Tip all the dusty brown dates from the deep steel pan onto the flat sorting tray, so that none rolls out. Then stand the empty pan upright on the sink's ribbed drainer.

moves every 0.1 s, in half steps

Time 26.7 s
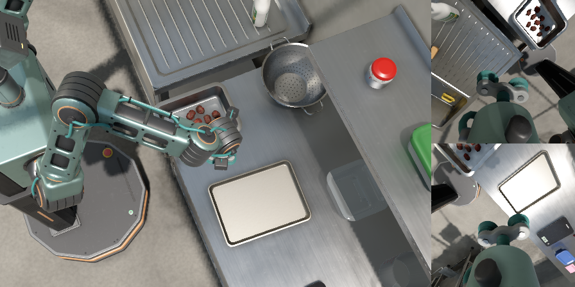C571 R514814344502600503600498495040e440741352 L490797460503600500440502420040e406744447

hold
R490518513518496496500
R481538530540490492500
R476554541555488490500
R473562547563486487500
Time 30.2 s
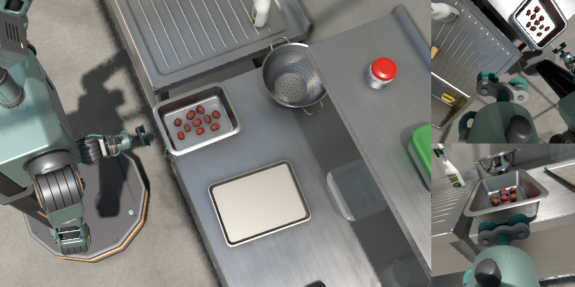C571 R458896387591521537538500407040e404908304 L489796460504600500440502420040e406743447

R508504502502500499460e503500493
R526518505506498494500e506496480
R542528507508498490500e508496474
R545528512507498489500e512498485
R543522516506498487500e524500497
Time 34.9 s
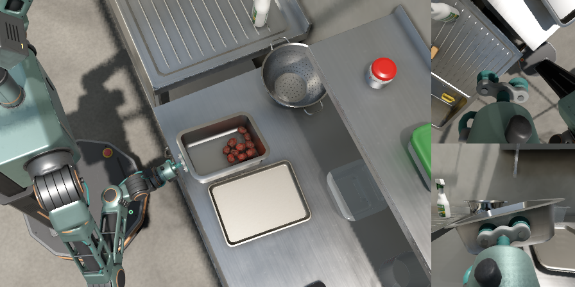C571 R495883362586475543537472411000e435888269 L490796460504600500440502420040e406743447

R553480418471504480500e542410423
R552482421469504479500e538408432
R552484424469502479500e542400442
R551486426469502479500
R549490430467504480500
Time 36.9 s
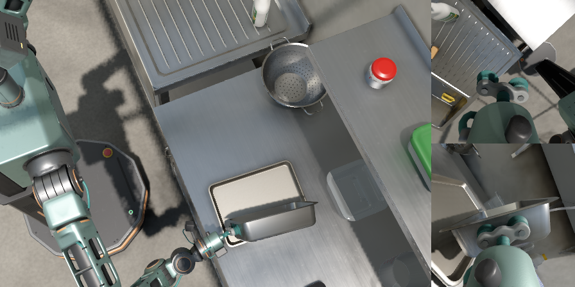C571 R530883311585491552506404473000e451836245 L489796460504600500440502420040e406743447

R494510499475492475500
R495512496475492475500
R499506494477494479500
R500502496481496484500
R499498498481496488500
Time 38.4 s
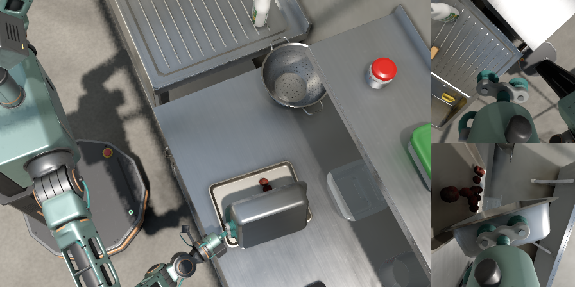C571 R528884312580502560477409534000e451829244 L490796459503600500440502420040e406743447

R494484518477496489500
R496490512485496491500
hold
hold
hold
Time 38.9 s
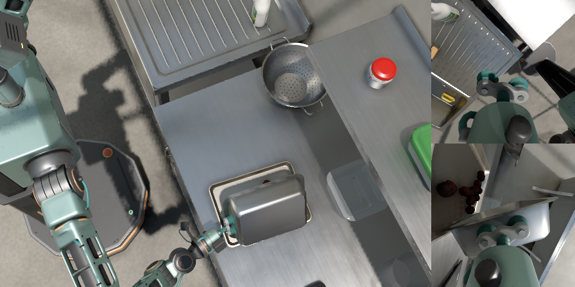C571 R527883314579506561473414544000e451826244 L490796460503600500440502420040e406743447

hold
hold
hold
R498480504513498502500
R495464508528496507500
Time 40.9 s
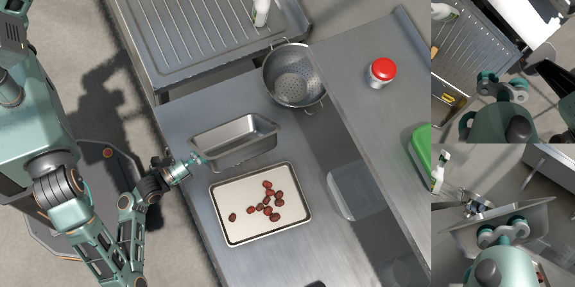C571 R502869366582478553528435430000e451877266 L490796460503600500440502420040e406743447

R449504616540492520500
R450506620538490519500
R449506623536488520500e462582636
R453506623532488518500e460566630
R455508622527488517500e466546629
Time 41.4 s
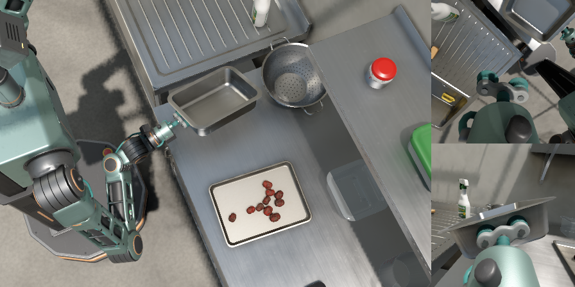C571 R490871395582480553545466417000e444901300 L490797460503600500440502420040e406743447

R457508625524486516500
R460510626520486518500
R463512626517486516500
R467512626516486514500e471506609
R473512627513486513500e475498605
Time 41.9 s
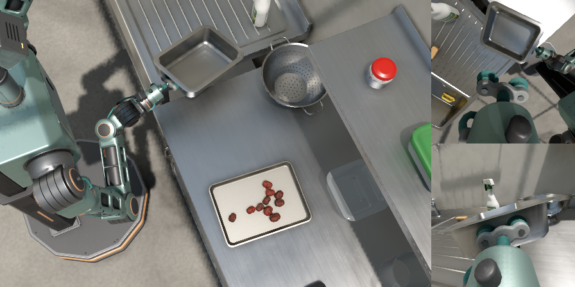C571 R480874432578486561560492421000e438906331 L490796460503600500440502420040e406743447

R479514626509486511500e486488600
R487514621505484509500e499478590
R494514616501484506500e502476583
R496516604500486504500e517470574
R496518589501488502500e530466564
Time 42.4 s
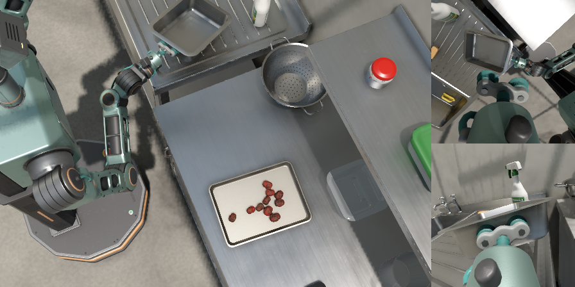C571 R476877464570493572572500430000e438901354 L490797460504600500440502420040e406743447

R497522575503490501500e535464556
R500526561502494499500e534464547
R500532542502496499500e525472536
R500538526e516480526
R500538512e509488518
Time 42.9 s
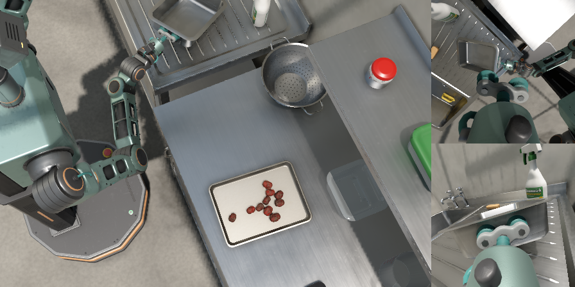C571 R476884479565496576576502435000e446893364 L490796460504600500440502420040e406743447

R500532504502502496500e501494516
R496534498496502505500e493502504
R496538493488502512500e492508495
R495538491486502516500e494510490
R494540490486500516500
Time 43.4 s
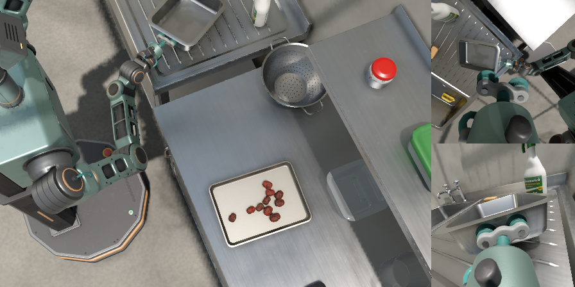C571 R474894478565500576576502435000e445894364 L489796459504600500440502420040e406743447

R495536491486500516500
R496532493485502518500
R496520498
R497510499494502509500
hold
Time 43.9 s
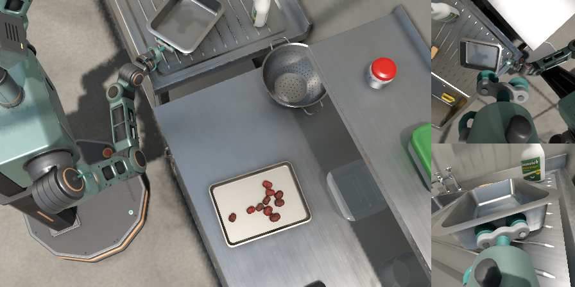C571 R473900477565511575575504435000e445895362 L489796460504600500440502420040e406743447

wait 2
R500500500
R500502500
R499508498495500508500
R499512498492500510500
R497512499492500510500
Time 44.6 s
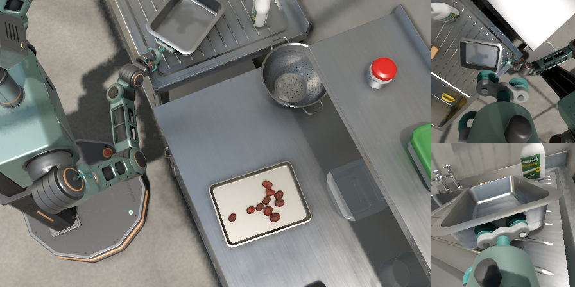C571 R473901477564513575576504435000e445895362 L489796460504600500440502420040e406743447

R497512499492502510500
R497514499
R499514498494500509500
R500500500500500500500
hold
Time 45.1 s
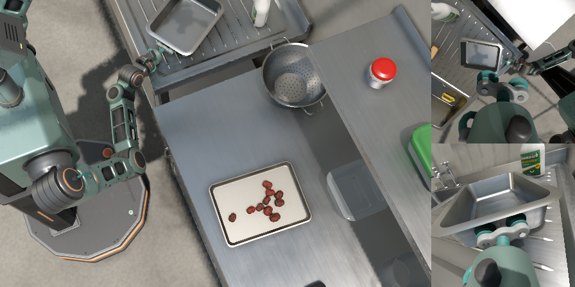C571 R473903477564514575576503435000e444895362 L489796459504600500440502420040e406743447

hold
hold
hold
hold
R501502502499500503530
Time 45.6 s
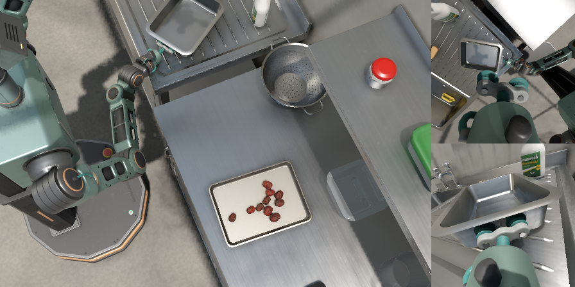C571 R473903476564513575576503435000e445895362 L489796459504600500440502420040e406743447

hold
hold
hold
hold
R497500495
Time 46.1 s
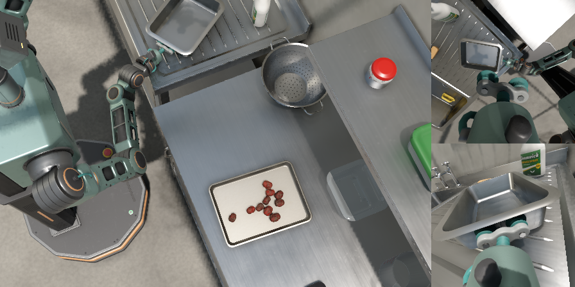C571 R473903477564514575576504435040e445895362 L489796460504600500440502420040e406743447

R493500485498502501500
R489498474
R484496463497500502500
R488482453493500504500
R497466450490500506500
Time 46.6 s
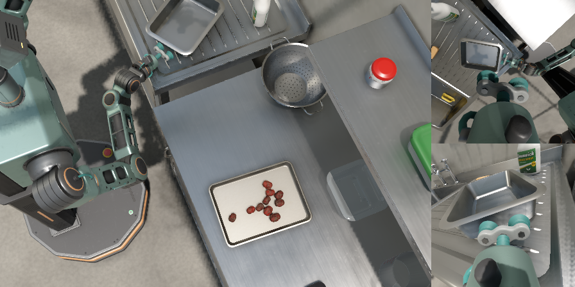C571 R470901469564519574575503434040e446897355 L489796460504600500440502420040e406743447

R508452455488500507500
R518444461485500509500e525494480
R521444466485500509500
R519452470488500507500
R512468481493500507500
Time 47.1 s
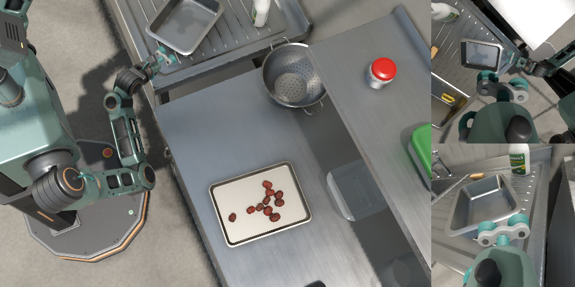C571 R473889458561533572576501435040e453896350 L489796460504600500440502420040e406743447

R506486494
R502498499
hold
hold
hold
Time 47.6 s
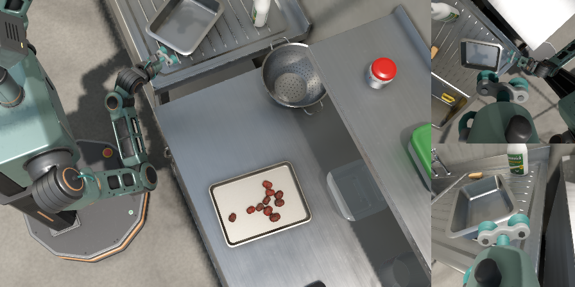C571 R474887457561535571576502435040e454895350 L489796460504600500440502420040e406743447

hold
hold
hold
hold
R500500500
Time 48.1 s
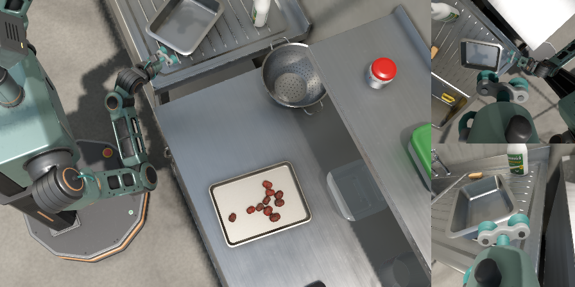C571 R474887457561535571576502435040e454895350 L489796460504600500440502420040e406743447

done
